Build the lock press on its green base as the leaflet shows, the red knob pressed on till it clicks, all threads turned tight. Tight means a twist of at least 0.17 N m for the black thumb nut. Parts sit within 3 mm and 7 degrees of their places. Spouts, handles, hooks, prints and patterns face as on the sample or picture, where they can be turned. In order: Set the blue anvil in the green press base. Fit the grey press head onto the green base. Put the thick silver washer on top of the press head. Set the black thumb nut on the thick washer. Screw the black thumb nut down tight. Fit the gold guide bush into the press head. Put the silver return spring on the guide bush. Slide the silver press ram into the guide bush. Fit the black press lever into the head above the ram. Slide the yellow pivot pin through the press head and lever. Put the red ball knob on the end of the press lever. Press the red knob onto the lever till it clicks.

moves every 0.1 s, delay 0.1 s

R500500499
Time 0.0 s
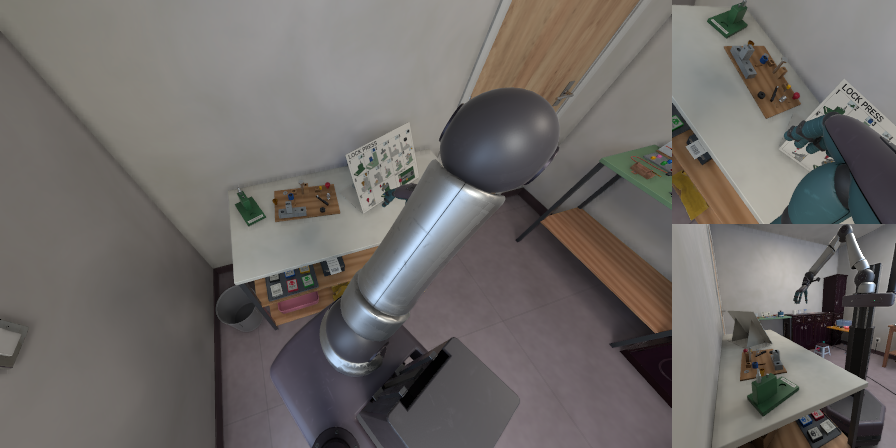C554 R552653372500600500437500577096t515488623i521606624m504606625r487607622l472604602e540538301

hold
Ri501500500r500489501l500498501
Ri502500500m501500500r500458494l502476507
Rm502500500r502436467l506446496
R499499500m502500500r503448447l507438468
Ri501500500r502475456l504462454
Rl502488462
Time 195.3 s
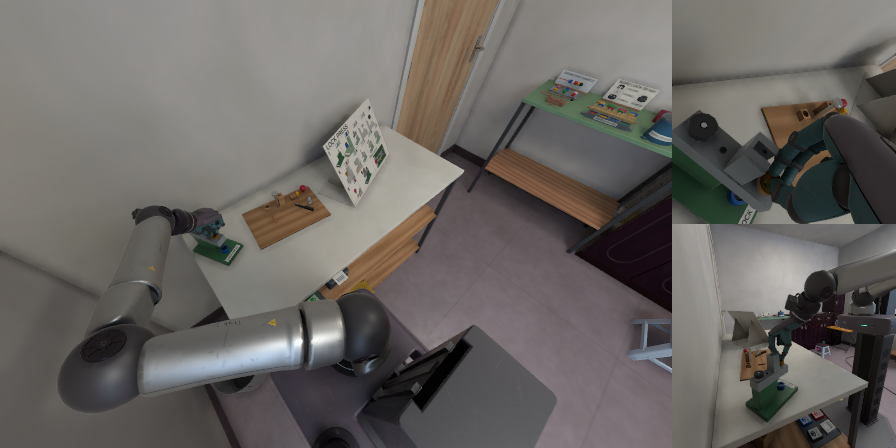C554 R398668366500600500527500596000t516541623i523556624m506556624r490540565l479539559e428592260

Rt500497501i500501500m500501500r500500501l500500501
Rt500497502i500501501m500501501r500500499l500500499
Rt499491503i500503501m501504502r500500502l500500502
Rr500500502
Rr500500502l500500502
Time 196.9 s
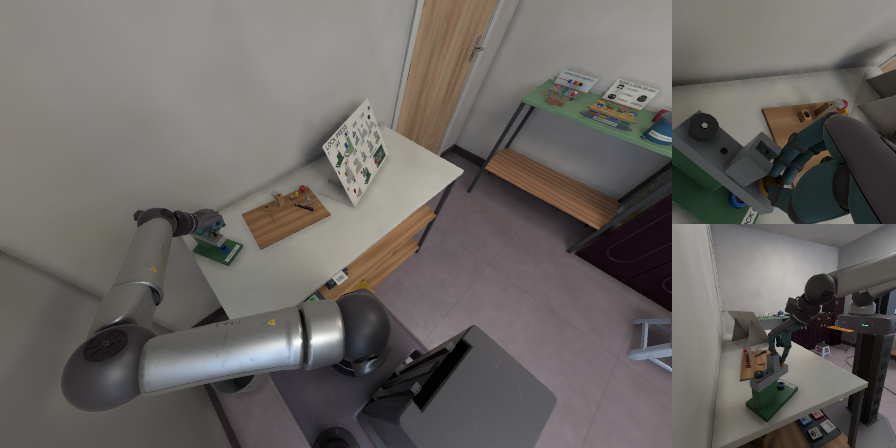C554 R397669367499600502527499596004t514537624i523556624m506556624r490540566l478539559e426594261

Rt502513496i499496499m500496499r500500497
Rt503515495i499495499m499497499r500500497l501500498
Rt502515495i500499500l501500498
Rt502513496i500501501m500499501r500500497l500500498
Rt502511496i501503501m500500501r500500497l500500498
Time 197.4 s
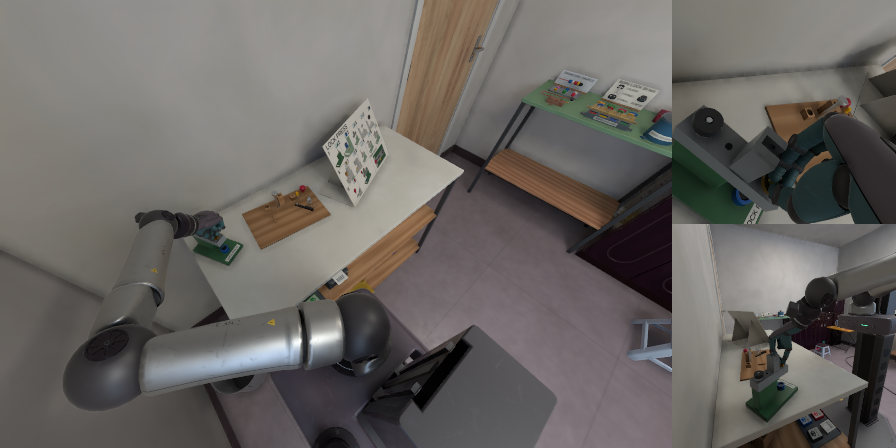C554 R397671367499600501527499596000t514538624i522550622m506553622r490540561l479539555e427594262

R502513500t502509497l500500498
R502514501t502508498i501504502m500501502r500501497l500501498
R502515502
R502516502l500501499
R501517502r499501499l500501499
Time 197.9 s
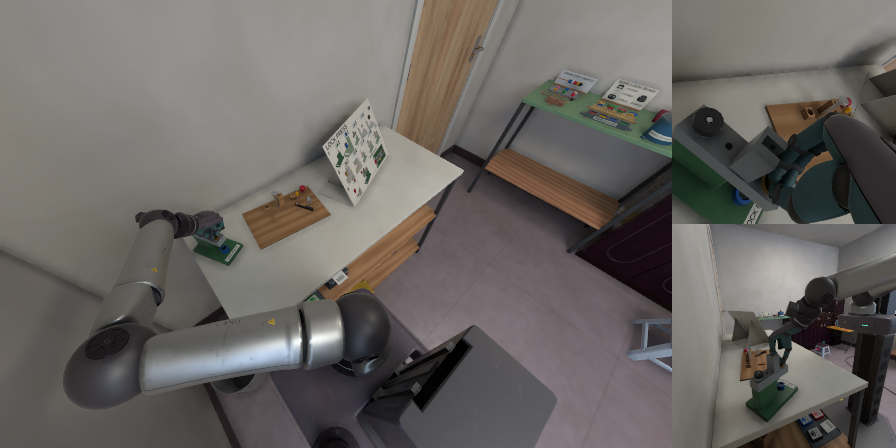C554 R397671367499600501527500596000t514538624i522550622m506553622r491541557l479540552e426594262

R501518501t502506498i501505502
R500519501t501505498i501506502m500503502r499502499
R501519500t501504499r500501500
Rt502506498r500500501l500500501
R502520500t502510497i501504502m501501501r500500501
Rt503515495i500502501m500498500
Rt503518494i500500501m500497500r500501499l500500499
Rt503519494
Rl500501499
Rt503517494i500501501
Rt503514495i500503501m500499500r500500499
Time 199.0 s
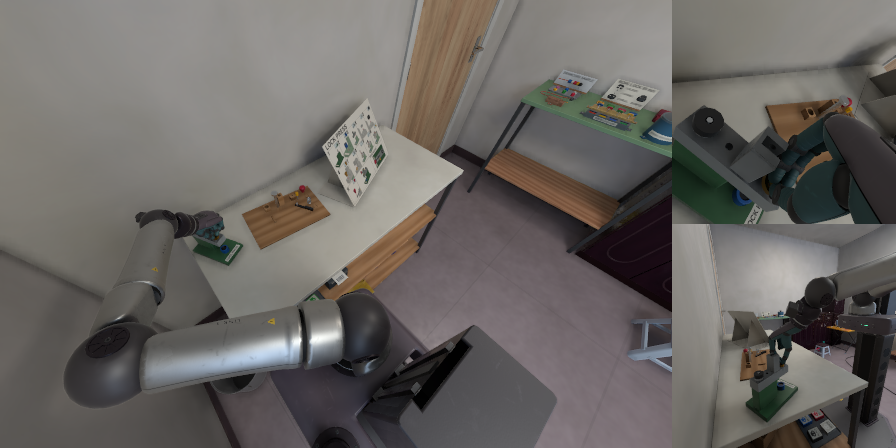C554 R396671367499600501527500596000t514538623i522549622m506553622r490543556l478542551e426594263

R502518501t502510497i501505502m500500501
R502513500t502508498m500501502
R503507500
R503501500
R503496500i501505502
R502492500t502506498m500501501
R503490501t501503499i501504501m500502501
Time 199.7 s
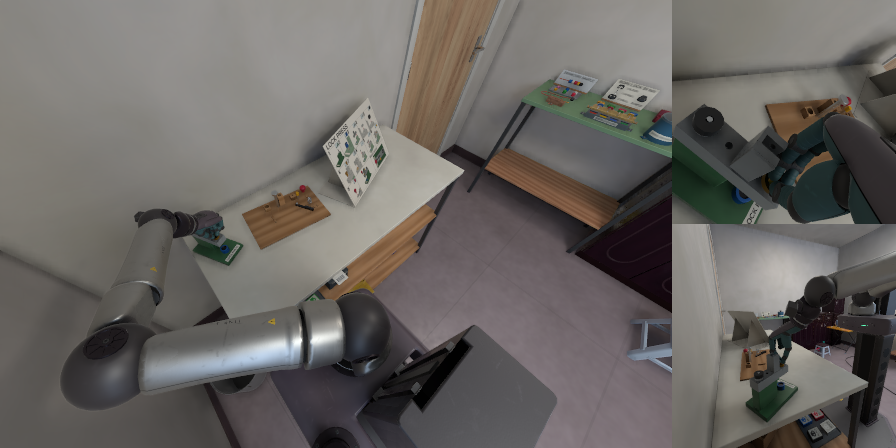C554 R398670366500600500527500596000t515540624i523552623m506554624r490543556l478542551e428593261

R502491501t500495502i501504502m501503502r500498509l501497508
Rt500494502
hold
Rr500499503
Rt500499500r500500502
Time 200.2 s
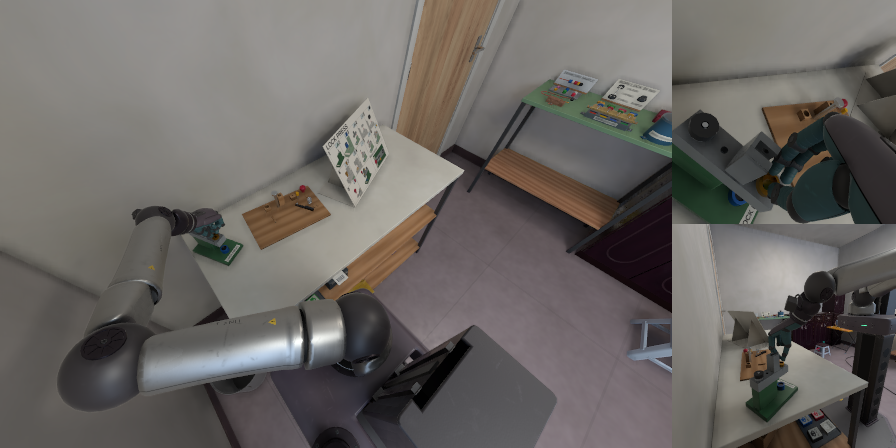C554 R398668366500600500527500596005t515537624i524557626m507557626r490540565l478539559e428592261

Rr500500501
Rt500495500i500504500m500504500
Rt500487500i500513500m500514500
hold
Rt500491500
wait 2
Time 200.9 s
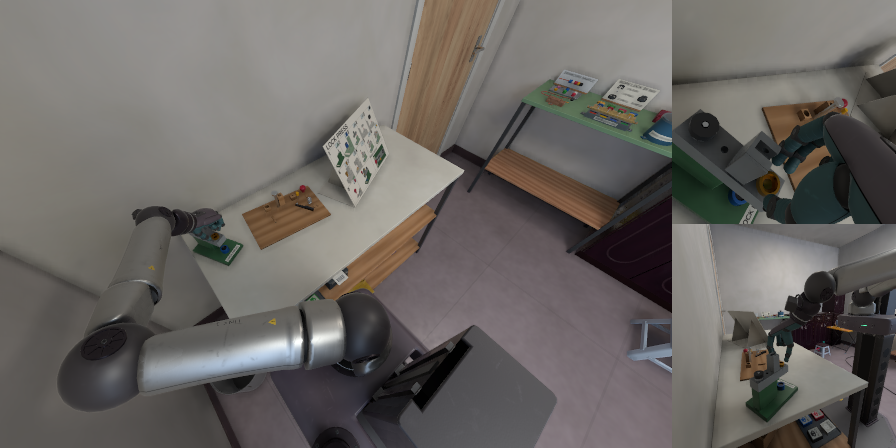C554 R398668366500600500527500596030t515525624i524570626m507570626r490541566l478539559e428592261

hold
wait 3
R507496504500502500500t500504499i500497499m500498499e499501502
R514493510500504500500t500508499i499495499m500496499r500500499l501500499e499499505
R528494522500507500500t500503500i500498500m500498500r500499500l501500500e497500514
R538497532500510500500t500506499i500497499m500497499r500500499l500500499e496500522
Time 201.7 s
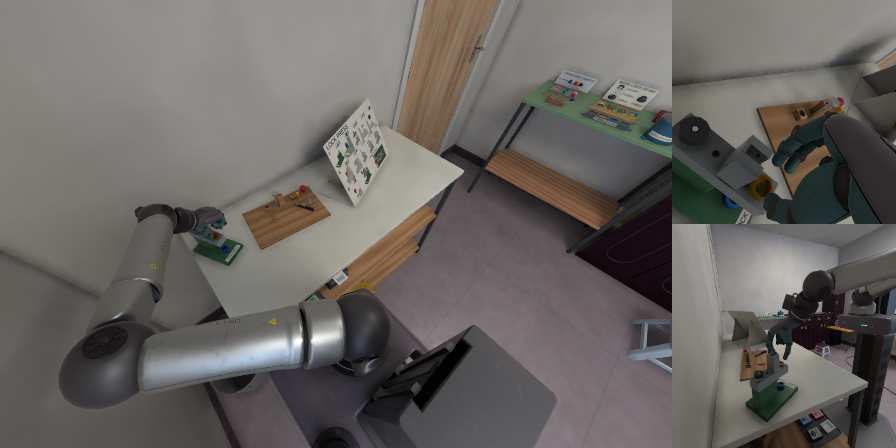C554 R402667369500600500531500595023t515529624i523567625m507568625r490540565l479539559e428592263

R547502540500512500500t500496501i500502501m500501501r500500501l500500501e495502530
R551506542500513500500i500501500e495503535
R553509543500514500500m500501501e495507538
R553511543500514500500e496509541
R553512544500514500500e497511543
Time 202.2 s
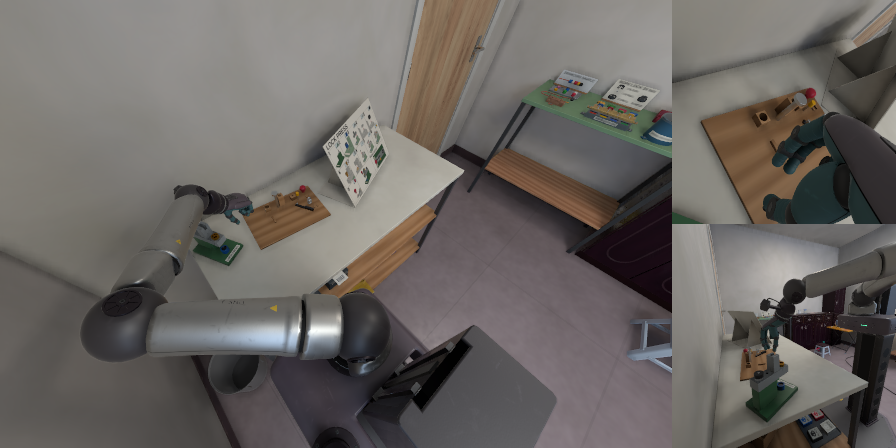C554 R420669385500600500547500588028t515525625i524568625m507568626r490540566l479539560e426592274

R553513544500514500500e499512545
R552514544500514500500e501514547
R552514543500514500500e504515548
R552515543500513500500e506518548
R552516543501513500500e509519549
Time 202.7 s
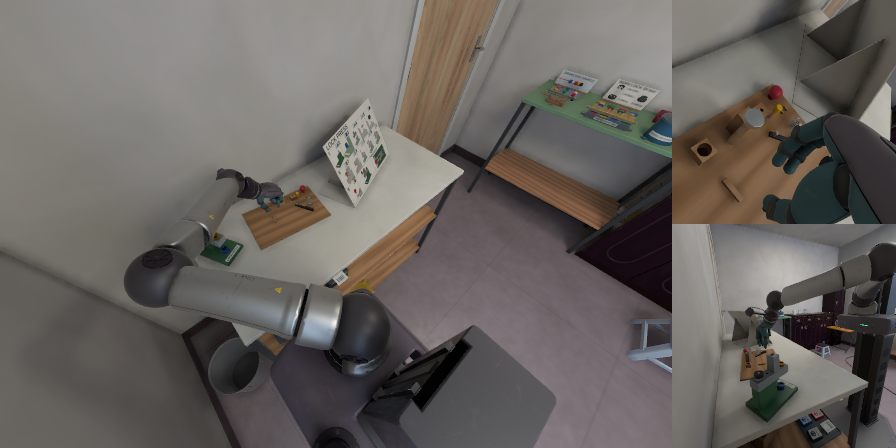C554 R443675404500600499565500576028t515525625i524568625m507568626r490540566l479539560e426598294

R552517543501514500500e513519553
R551518542500514500500e516521551
R549518540500513500500
R544518536500511500500
R534516527501509501500
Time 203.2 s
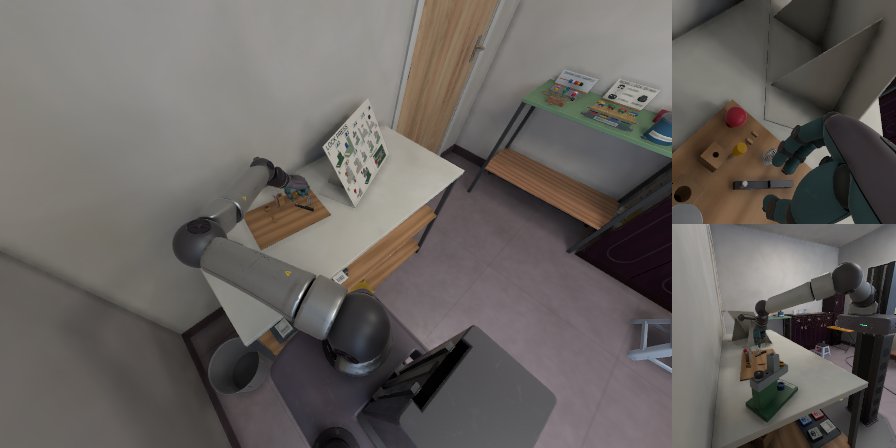C554 R466684423500600499580500561028t515525625i524568625m507568626r490540566l479539560e434608320

R524514518501506501500
R513508510
R506504504500501500500
hold
hold
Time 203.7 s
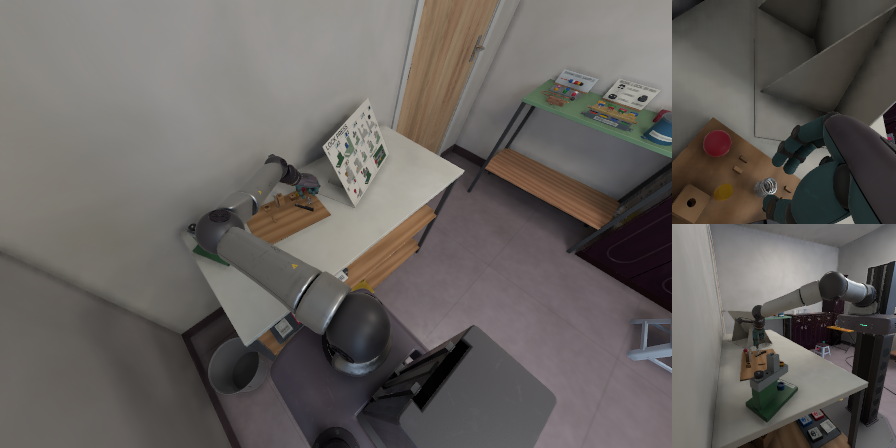C554 R473688428500600500583501556028t515525625i524568625m507568626r490540566l479539560e438611326

hold
R502506498500496500500
R503513496500492500500
R503518496500492500500
R503518497
R502513498501498500500
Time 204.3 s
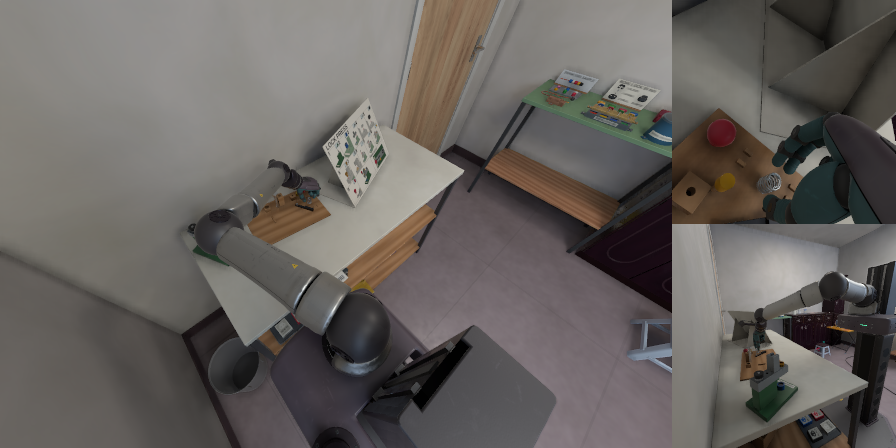C554 R473692427500600500578500562028t515525625i524568625m507568626r490540566l479539560e437611325

hold
R501502499
hold
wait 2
Rt500506500i500496501m500494500
Ri500496501
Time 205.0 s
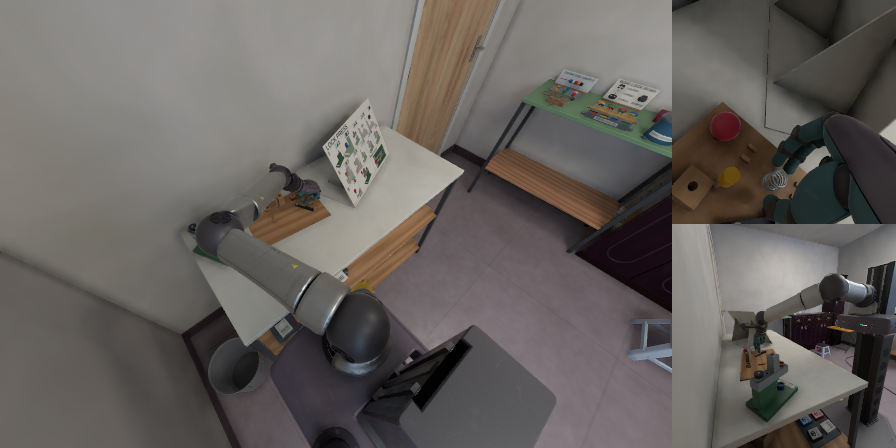C554 R473695427500600500578500563026t515526625i524567625m507567626r490540566l479539560e437613325

Rt500506500i500495500m500494500
Rt500504499i500496499m500497499
Rt501515495i499491497m499493497r500500498l500500498
Rt500504499i500497499m500498499r500500499l501500500
Rt501509497i499494498m500495498r500500498l500500498
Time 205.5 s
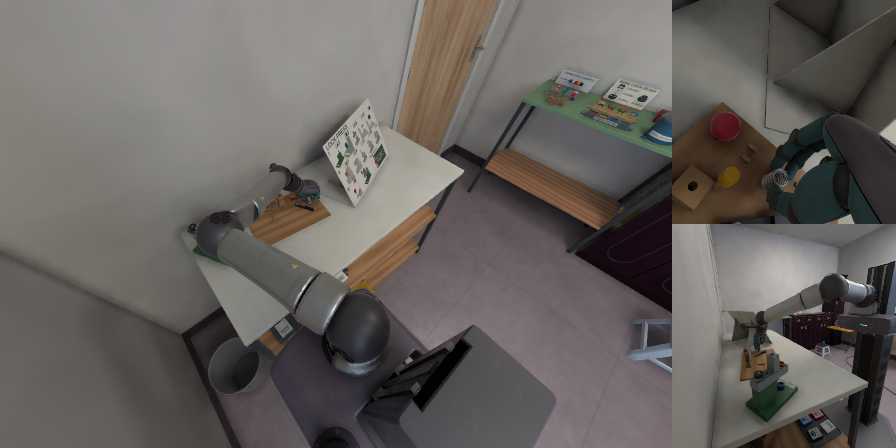C554 R473695427500600500578500563011t515534623i524562625m506560624r490540565l479539559e437613325

Rt502516495i498489497m500493497r500500497l501500497
Rt502514496i499491498m499494498
Rt502513496r500500497
R501499500t502510497i499492497m500497499r500500497l500501498
R501495500t501507498i498494498m501500500l500500498
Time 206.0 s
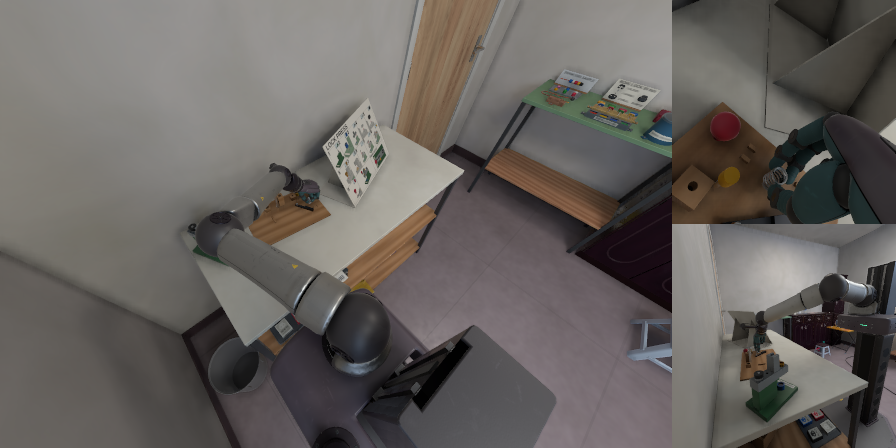C554 R473695427500600500578500563009t515536623i525562626m506556624r490540561l479539555e437613325

R501490500t501504499i498495498m501502501r500500497l500501498
R501485499t501503499m500502501r500501497l500501498
R500484499t501502500i499495499m500502501e499494498
R500487499e499496498
Rt501503499r499501500e499500498
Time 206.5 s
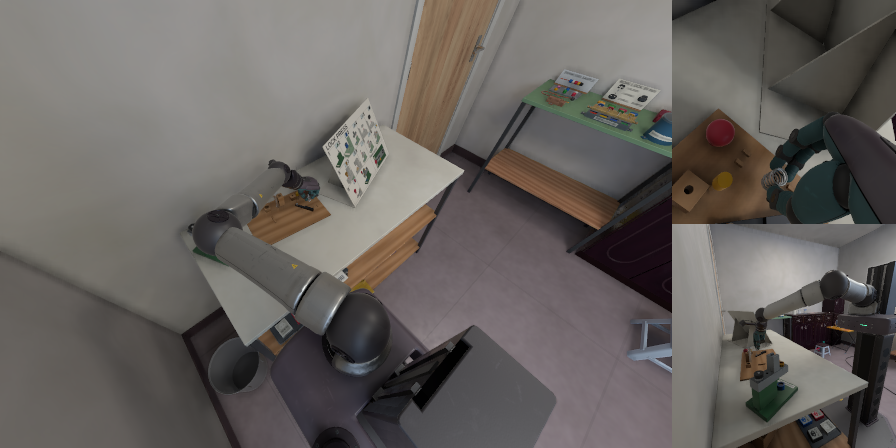C554 R473690427500600500578500563012t515534624i524562626m506559625r490541558l479541552e437610325

Rt501502499i499497499r499501501l500500501
Rr500501502
Rr500500502l500500502
R500499499
R496495495t501505499i500496499m500498499
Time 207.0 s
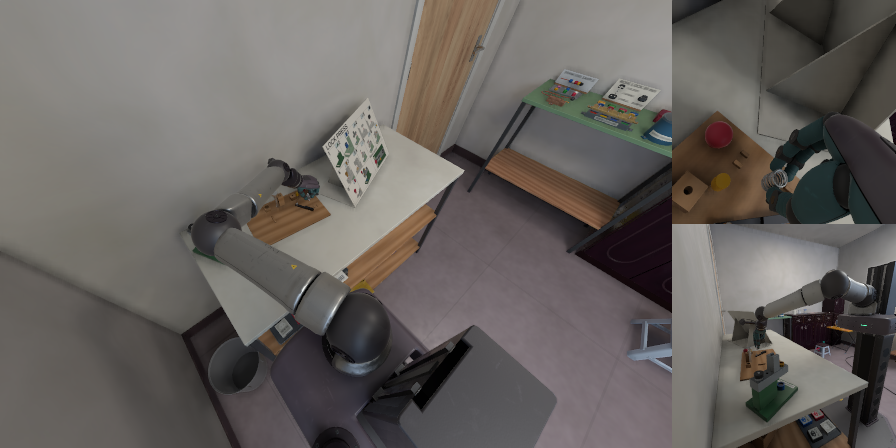C554 R473689427500600500578500563013t515533624i523561626m506559625r490542560l478541554e437610324

R489489489
R476483479r500500499l501500499
R465479470500499500500t501505499
R455478462t501506499i499495499
R452478458t501507498i499495498m500498499r500501498l500500499e482490453
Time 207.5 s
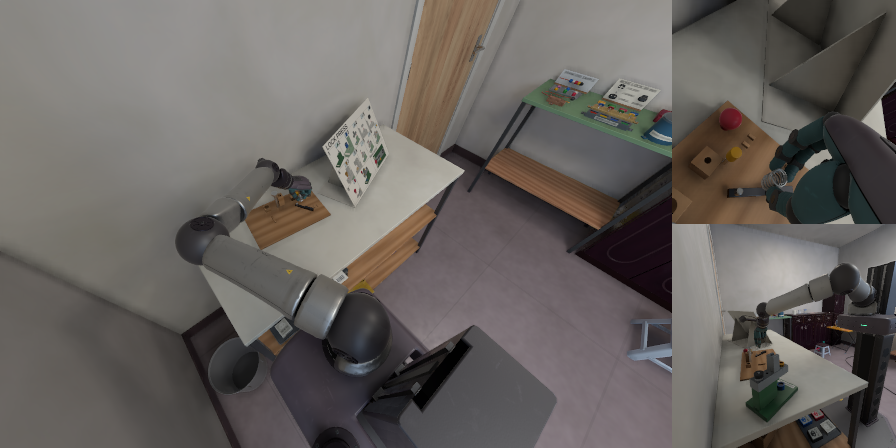C554 R462682418500600500577500564012t515533624i524561626m506558624r490541559l479541554e431605313

R450479457500499500500e484492452
R450480457t501506499m500498500e487493453
R450480457499499500500e490494455
R450481457499499500500i499494499e492496457
R450482456t501505498i499495499e494498459
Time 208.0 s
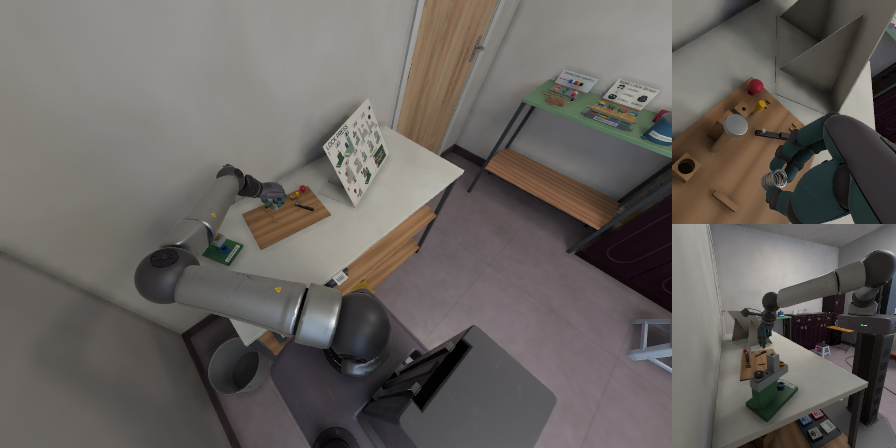C554 R439674399500600500576500565011t515533625i524561625m506558625r490542558l478541553e425602293

R449483456500498501500t501504499i499496499m499500500r500500501
R449484456r500499502l501500501
R449484457t501503499i499497499m500501500l501500502
R449486456499499500500i500498499r500499502e500500471
R449488457499499500500t501502499r500500502l500499502e501501474
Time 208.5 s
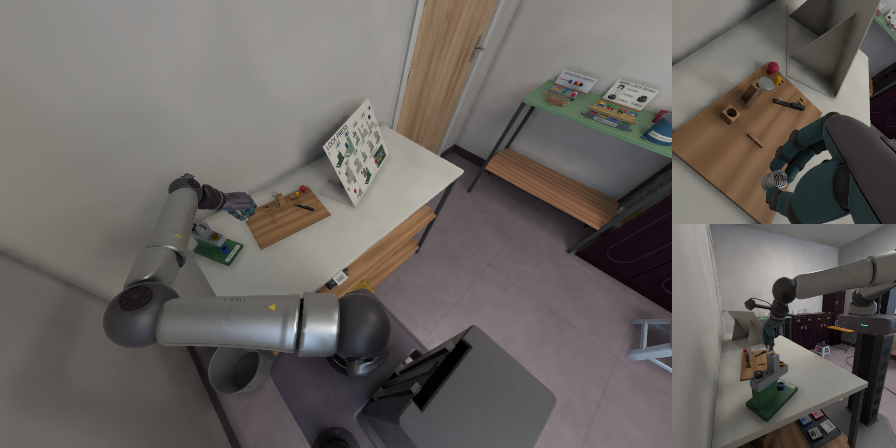C554 R419668383499600501575500566012t515533624i523561625m506558625r490541560l479541554e424600279

R453491460t501503500r500500502l500499502e501504478
R459495465500499500500t501504499i499496499m500499499
R471500474t501505499l501500500
R481505482m500499500r500500499
R491505490
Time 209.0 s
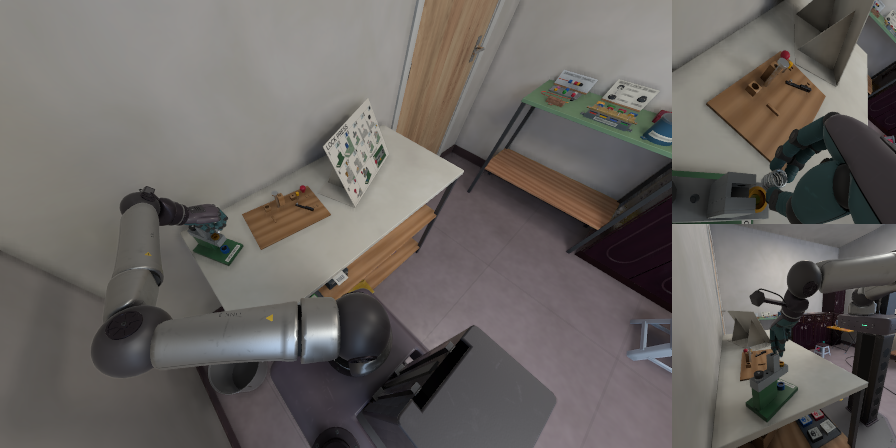C554 R400665368500600501574500567012t515533624i524561625m506558624r490541562l479540556e424602270

Rl500501499
R500500499r500500499
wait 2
R501501500499500501500
R501503499
R501504499i500497499
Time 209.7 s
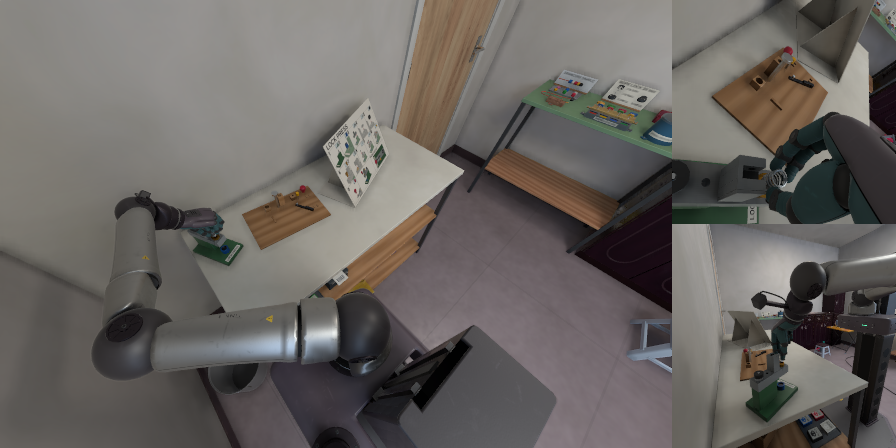C554 R398667366500600500574500567012t515533624i524561625m506558625r490541560l479541555e424603269

R501504500
R501504500
R501503500
hold
hold
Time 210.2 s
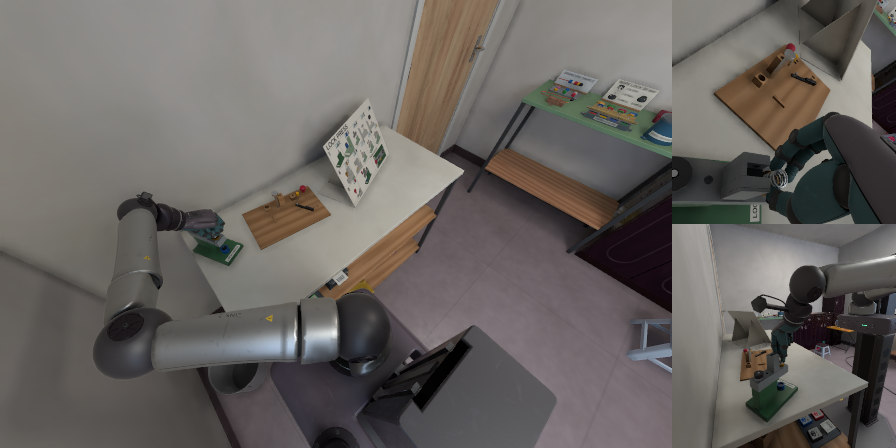C554 R398668366499600500574501567012t515533624i524561625m506558625r490541560l479541555e424603270

R501501500
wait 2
Rt501503499
Rt500501500i500499500
Rt500499500i500501500m500501500
Rt500497500i500503500m500504500
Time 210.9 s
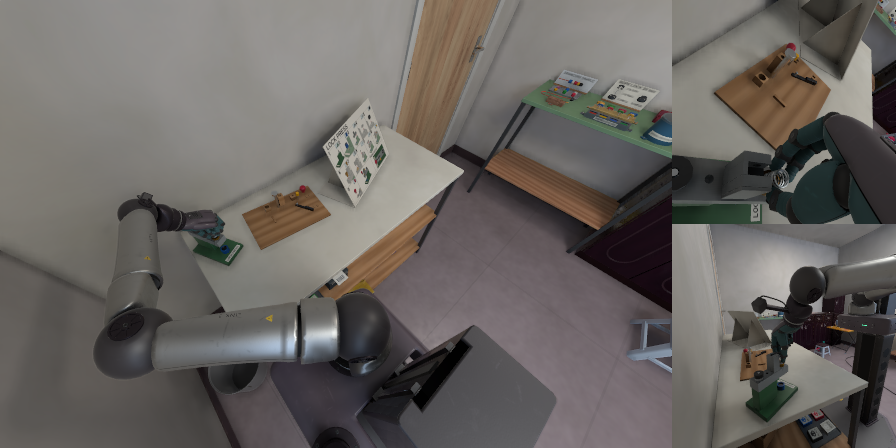C554 R398669366499600500574501567013t515532624i524561625m506558625r490541560l479541555e424603270

Rt500495500i500505500m500506500
R502499500t500493500i500507500m500509500r500500502l500500502
Rt500495500i500504500
Rr500500503
Rl500500502
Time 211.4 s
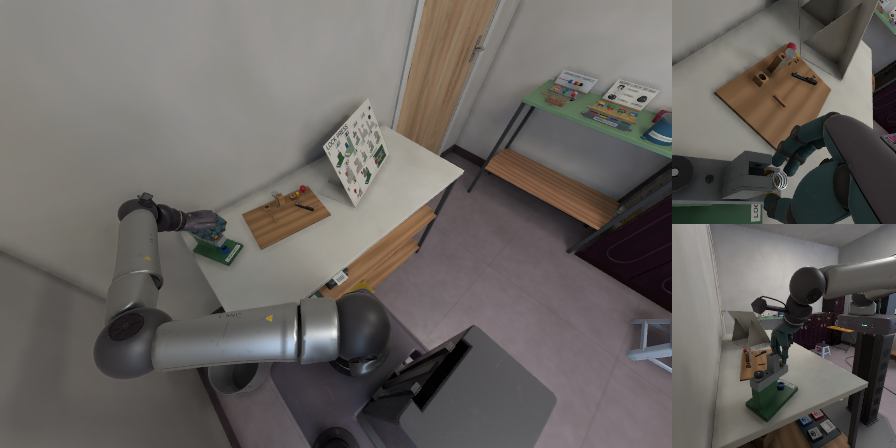C554 R398669366499600500574501567028t514525624i524568625m506568625r490541562l479541556e424603270

Rr500500502
Rr500500502
Rl500499501
Rr500499501
Rr500499501
R501498500t501496500i500505500m500504500l501499501
R501491500
R503482503
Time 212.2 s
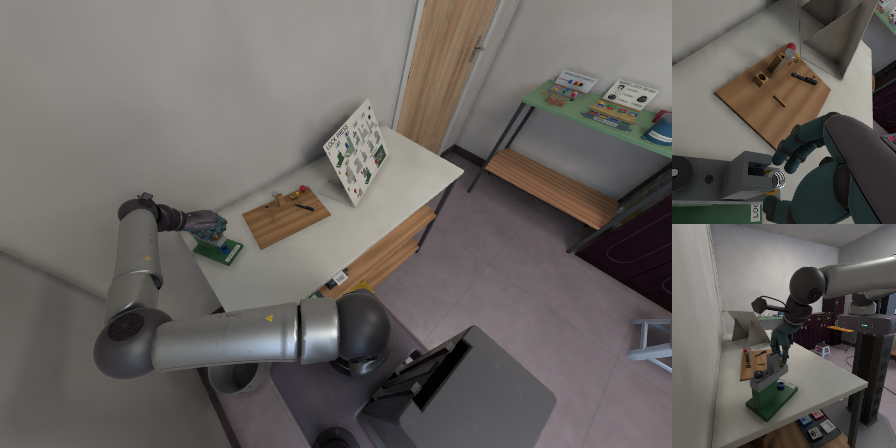C554 R398669366499600500574501567032t515523624i524570625m506570625r490540566l479539559e424603270

R512476515500499500500t500498500
R523476530e501490516
R533484544
R538492552
R541500555500499500500
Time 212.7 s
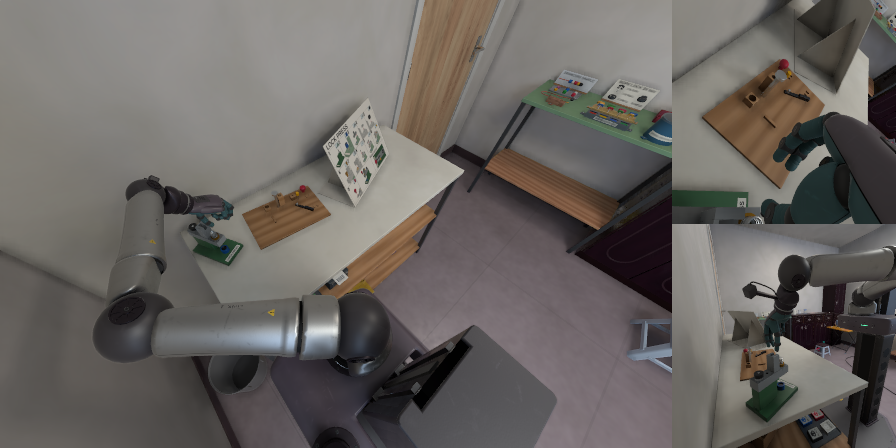C554 R407660379499600499574501568037t515521624i524573625m506572625r490540566l479539560e425598278

R541504556
R541507555501499500500e502506542
R540509555501499500500
R540512555
R540514554
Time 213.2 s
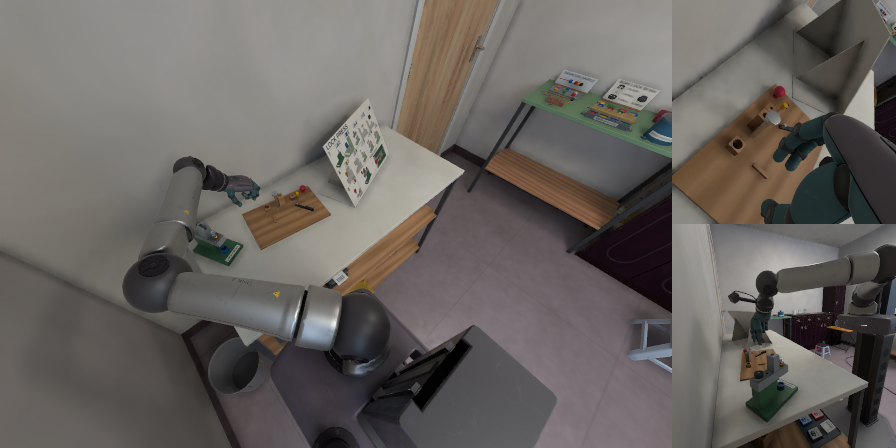C554 R424664403500600499573501569037t515521624i524573625m506572625r490540566l479539560e426600296

R538516551500499500500
R535516546
R527515536e511512533
R519513524e507514522
R510508512e503511511
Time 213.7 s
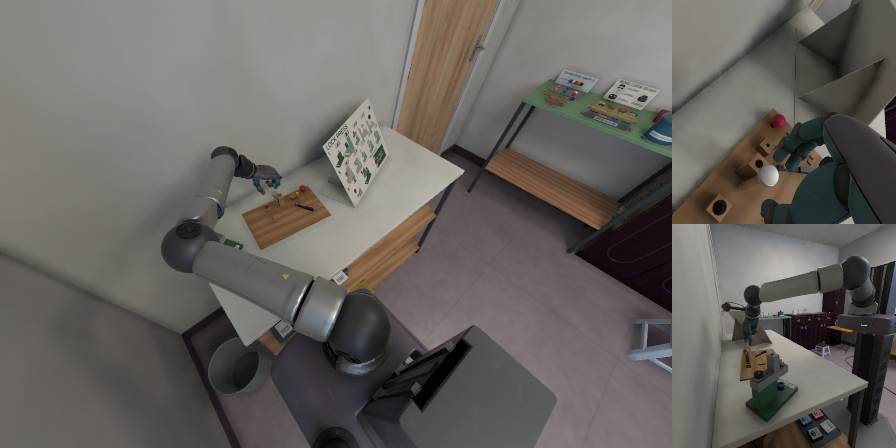C554 R438671421500600499572501569037t515521624i524573625m506572625r490540566l479539560e431604313

Re501506505
hold
R501500500
hold
R501501500500499500500
R503506498501495500500
R505512496501492500500
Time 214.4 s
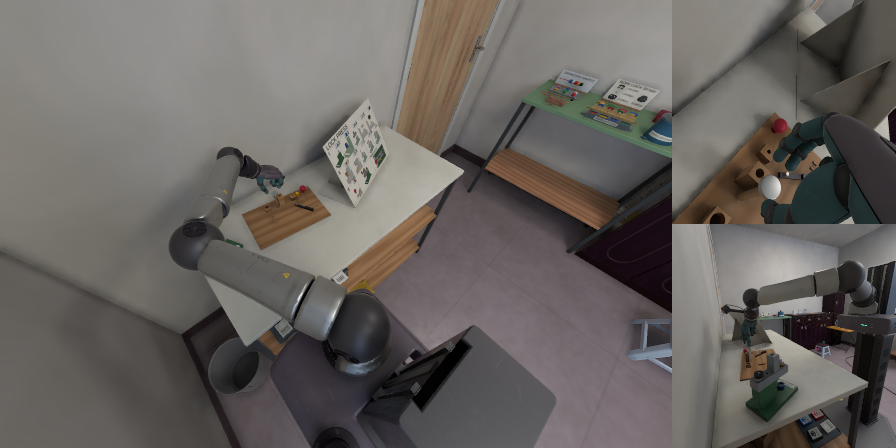C554 R439672422500600499572500570037t515521624i524573625m506572625r490540566l479539560e431606314

R505517496501492500500
R504517497500495500500
R502513499
hold
hold
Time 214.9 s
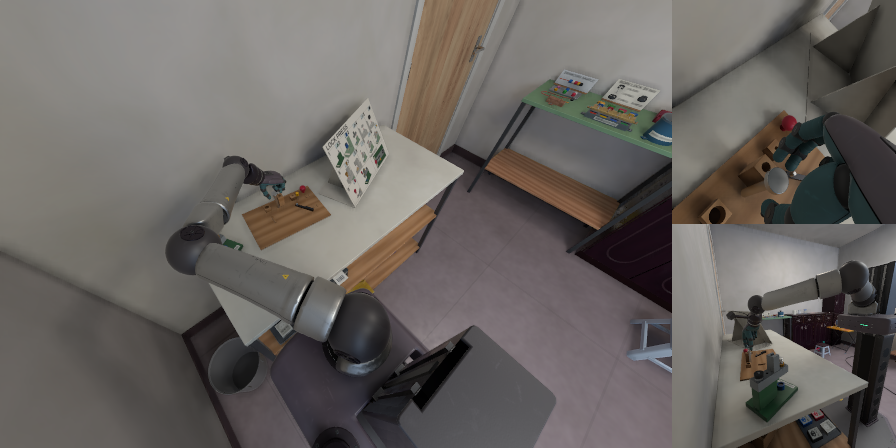C554 R440679421500600500566500576037t515521624i524573625m506572625r490540566l479539560e430607312

hold
Rt500505500i499495500m500496500
hold
Rt500505500i500495500m500496500
Rt500504500i500495500m500496500
Rt500504500i500495500m500496500
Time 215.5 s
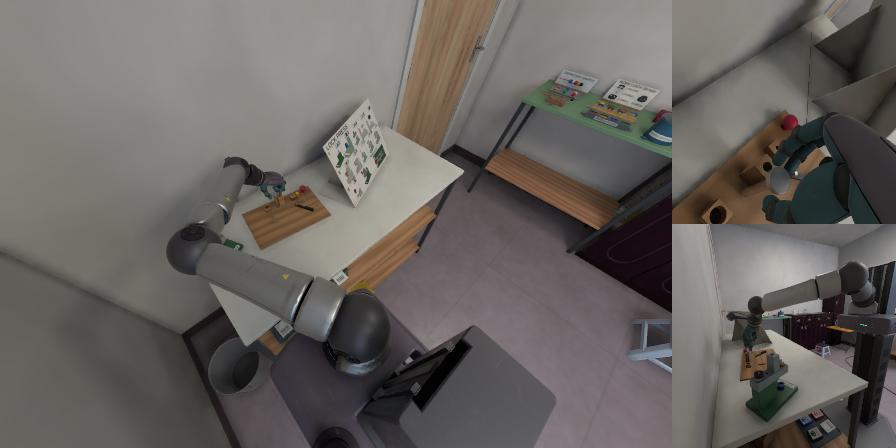C554 R440679421500600500566500576028t515525624i523568625m506569625r490540566l479539560e430607312

Rt500501500i500499500m500499500
Rt501511497i499495498m500496498r500500499l500500499
Rt502523492i499489496m500490496r500500497l500500497
Rt501519494i499490497m500492497l501500497
Rt502518494r500500497
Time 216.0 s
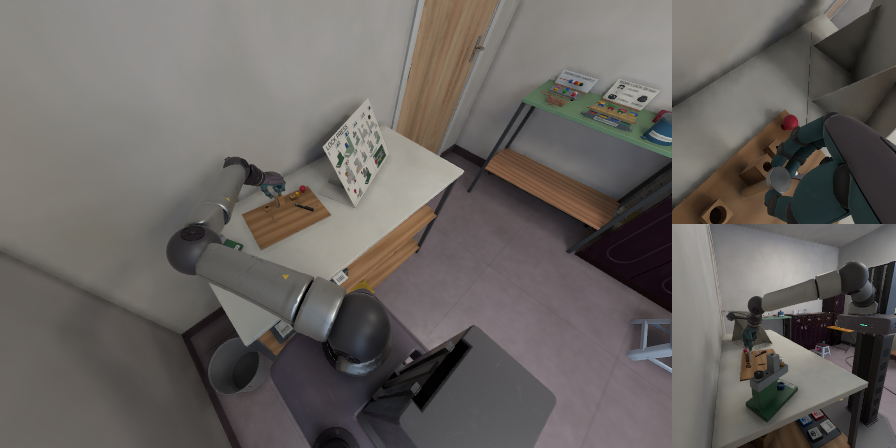C554 R440679421500600500566500575019t515530624i524565625m506564624r490540565l479539559e430607312

Rt502518494i498489497m499492497r500500497l501501497
R501495499t502517494i498490497m499493497
R501490499t502516495m500493498r500500497
R501485500t502515495i498491497m500494498r499500497l500500498
R502483500t502514496l500500498
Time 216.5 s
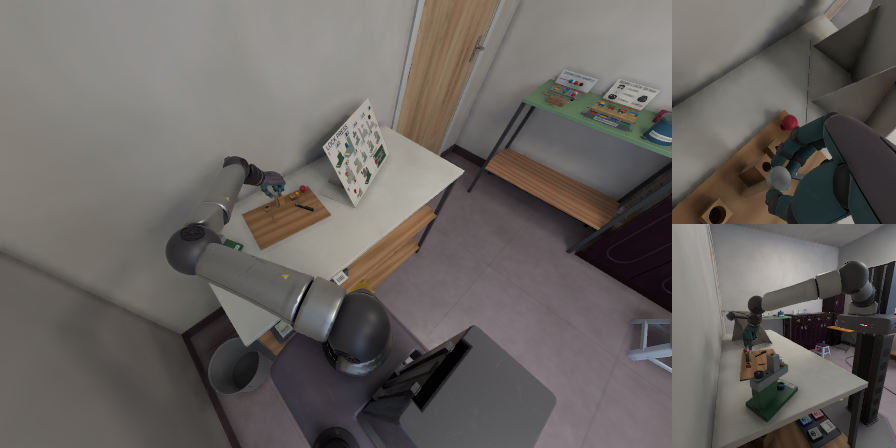C554 R440677421500600500566500576018t515531623i524565625m506564624r491540560l480540554e431605312

R502486500t502513496i499492498m500495498r500501497l500500498
Rt502515496i499491498m500494498r500501498l500501498
Rt502516495
Rt502518494i498489497m500493497r499501499
R501499500i498488496m500491497r500502499l500501499
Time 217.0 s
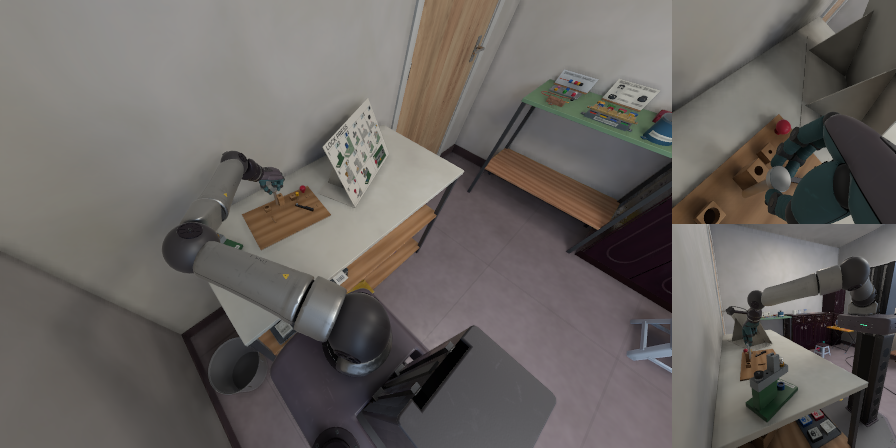C554 R440674421500600500566500575018t516531624i524565625m506564624r490541557l479541551e431603311

R500498499t501515496i498489497m500492498
R498494496i499490497m500493498r500502499
R494488490t501514496
R487480480t501513496i499493498m500495498
R480475471501499500500t501511497i499494498m499496498
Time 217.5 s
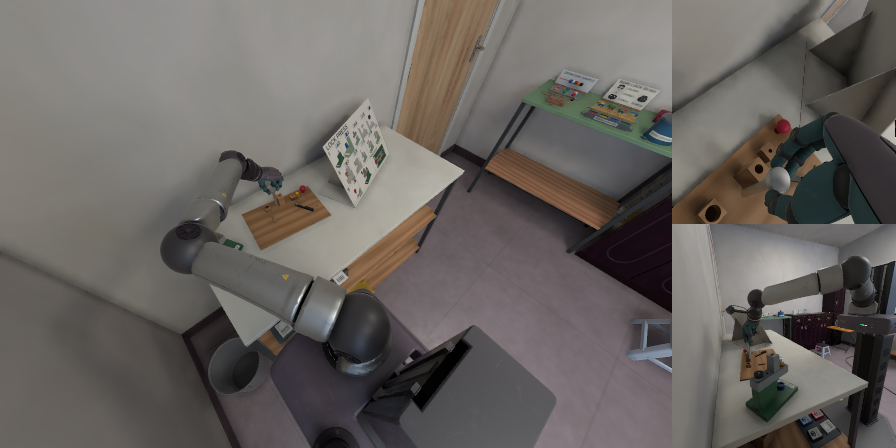C554 R439671419500600500566500575019t515530624i524564625m507563625r490543556l478542550e430601308

R474472462t501509498i499495499m499497499
R470471458501498500500t501508498e492487458
R469471455m500497499e494487457
R468472454t501507498e496489458
R468472454500499500500i499495499m500498499e498489459
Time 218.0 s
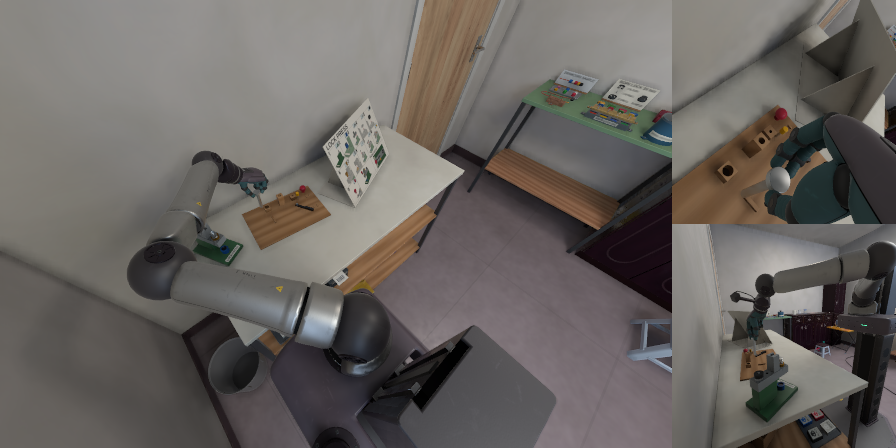C554 R426659403500600502564499577019t515530624i524564626m506563625r490543556l478542550e427595290

R468473454t500506499r500500501l500500501e499492461
R468474454500498500500i499496499
R467476453
R467478453501498500500r500499501l501500501
R467480453t501505499i499497499m501499500
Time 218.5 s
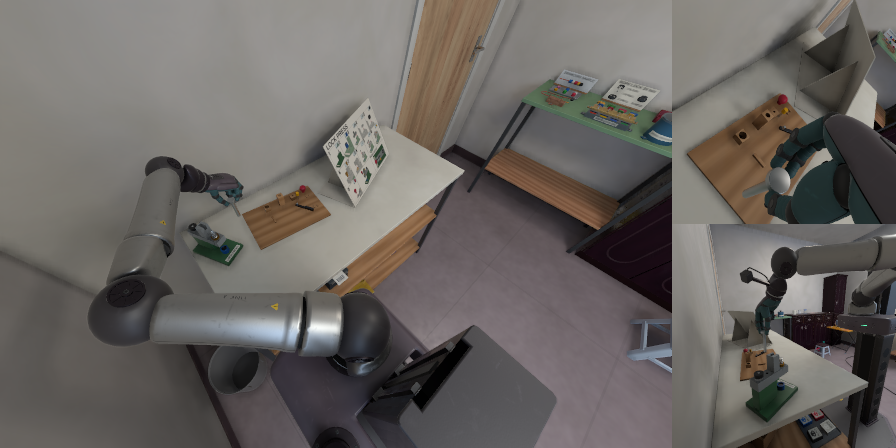C554 R411648383500600502563498578020t515529625i524564626m506563625r490543557l478542551e427591274

R471484458t501504499r500499502l501499502
R475489465500499500500e502502479
R483497475t501503499i500498499m500499499r500499502l500499502
R488503482r500499502l500499502
Rt501505499i500497499
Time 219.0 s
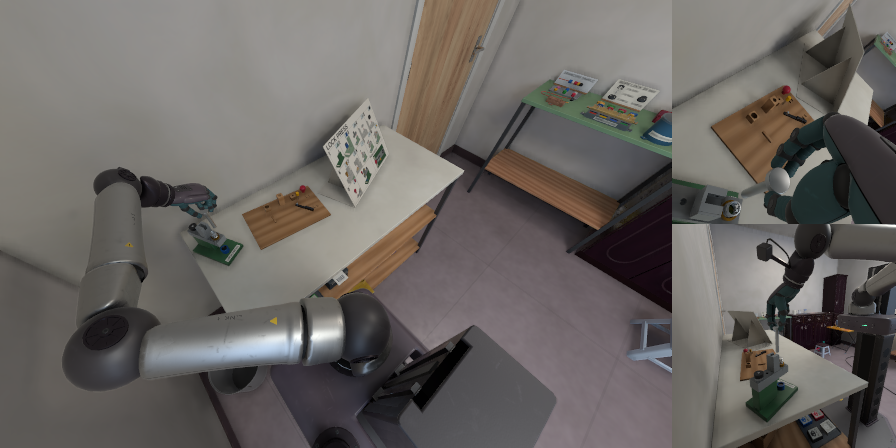C554 R400644368500600503561497579021t515528625i523564625m507564625r490542559l479541553e428591265

Rt500508498i499495499m500497499
Rt501513496i499493498m500495498r499501498l500501499
Rt501514496i499492498l501501498
Rm499495498r500501497
Rt501512497l500501498
